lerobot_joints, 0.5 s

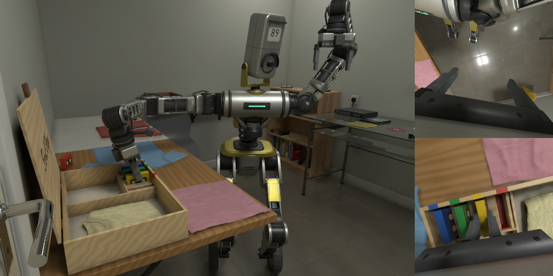R joints 95 57 -94 56 -75 100 -119, 490 -438 64, -13 23 -96, 88 48 -1, 16. L joints 13 142 34 97 -24 115 -145, 223 258 408, 0 0 -100, 0 100 0, 110. Torso joints 265. Base. Camera 1303 -195 423, -96 -2 -27, -2 100 1
{"right_j1.pos": 95.4, "right_j2.pos": 56.7, "right_j3.pos": -94.1, "right_j4.pos": 55.6, "right_j5.pos": -74.6, "right_j6.pos": 99.8, "right_j7.pos": -118.5, "right_grip.pos": 15, "left_j1.pos": 13.0, "left_j2.pos": 141.9, "left_j3.pos": 34.4, "left_j4.pos": 97.2, "left_j5.pos": -24.0, "left_j6.pos": 115.2, "left_j7.pos": -145.0, "left_grip.pos": 100, "t1.pos": 264.8, "forward.pos": 0.0, "left.pos": 0.0, "turn_left.pos": 0.0}

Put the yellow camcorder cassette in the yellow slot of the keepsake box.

{"right_j1.pos": 95.4, "right_j2.pos": 56.7, "right_j3.pos": -94.1, "right_j4.pos": 55.6, "right_j5.pos": -74.6, "right_j6.pos": 99.8, "right_j7.pos": -118.5, "right_grip.pos": 29, "left_j1.pos": 13.0, "left_j2.pos": 141.9, "left_j3.pos": 34.4, "left_j4.pos": 97.2, "left_j5.pos": -24.0, "left_j6.pos": 115.2, "left_j7.pos": -145.0, "left_grip.pos": 100, "t1.pos": 264.9, "forward.pos": 0.0, "left.pos": 0.0, "turn_left.pos": 0.0}
